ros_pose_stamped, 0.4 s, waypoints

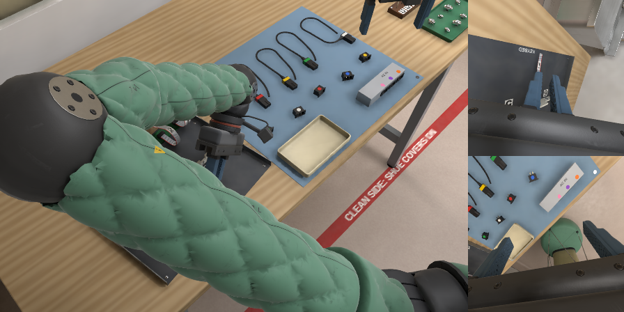R 640 53 235, 0 0 -100, 0 -100 0, 110. L 407 476 67, -67 35 -65, -44 52 73, 14. Camera -44 495 815, 57 -9 -82, -16 -99 0
right_pose: {position: {x: 0.6403, y: 0.0535, z: 0.2348}, orientation: {x: 1.000, y: 0.000, z: -0.002, w: 0.001}}
right_gripper: {position: 0.1100}
left_pose: {position: {x: 0.4066, y: 0.4756, z: 0.0667}, orientation: {x: 0.365, y: -0.833, z: -0.326, w: 0.259}}
left_gripper: {position: 0.0135}

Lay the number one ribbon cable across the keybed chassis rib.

right_pose: {position: {x: 0.6384, y: 0.0532, z: 0.2368}, orientation: {x: 1.000, y: 0.000, z: -0.001, w: 0.001}}
left_pose: {position: {x: 0.4211, y: 0.4680, z: 0.1117}, orientation: {x: 0.375, y: -0.901, z: -0.171, w: 0.134}}
left_gripper: {position: 0.0546}
